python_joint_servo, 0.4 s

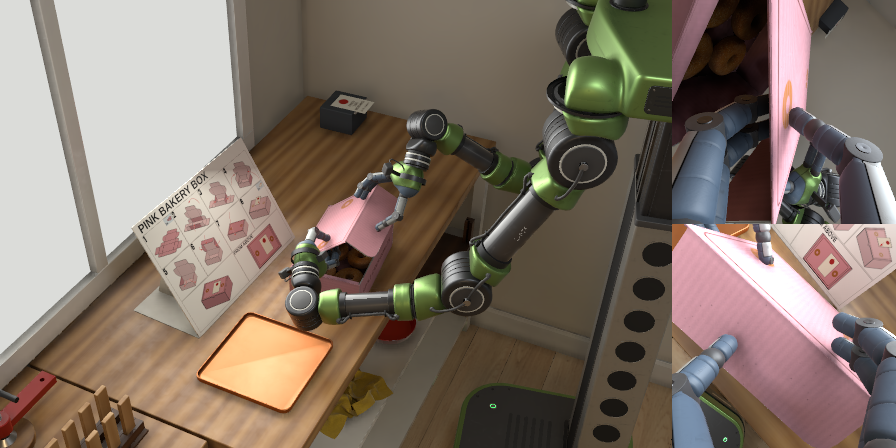R joints -16 -1 126 38 -102 61, 503 -19 196, 64 25 -72, 62 -73 30, 82, tips 0 -50 145, 12 49 147, -12 49 147. L joints 9 20 59 108 -87 112, 585 69 145, -11 -95 -28, 53 -29 80, 5, tips 0 11 144, 12 -11 146, -12 -10 144. Torso joints 627. Base. Camera 163 1589 1414, 20 -77 -61, -97 -26 0
right.servo_j([-0.285, -0.014, 2.199, 0.666, -1.772, 1.073])
right.gripper.move(0.082)
right.move_thumb(0.000, -0.050, 0.145)
right.move_index(0.012, 0.049, 0.147)
right.move_middle(-0.012, 0.049, 0.147)
left.servo_j([0.165, 0.357, 1.033, 1.888, -1.522, 1.962])
left.gripper.move(0.005)
left.move_thumb(0.000, 0.011, 0.144)
left.move_index(0.012, -0.011, 0.146)
left.move_middle(-0.012, -0.010, 0.144)
torso.move(0.627)
base.move(0.000, 0.000, 0.000)

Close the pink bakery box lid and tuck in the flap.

right.servo_j([-0.330, -0.004, 2.126, 0.536, -1.732, 0.918])
right.gripper.move(0.051)
right.move_thumb(0.000, -0.034, 0.145)
right.move_index(0.012, 0.036, 0.146)
right.move_middle(-0.012, 0.035, 0.146)
left.servo_j([0.165, 0.359, 1.031, 1.887, -1.523, 1.961])
left.gripper.move(0.000)
left.move_thumb(0.000, 0.002, 0.140)
left.move_index(0.012, -0.004, 0.143)
left.move_middle(-0.012, -0.005, 0.142)
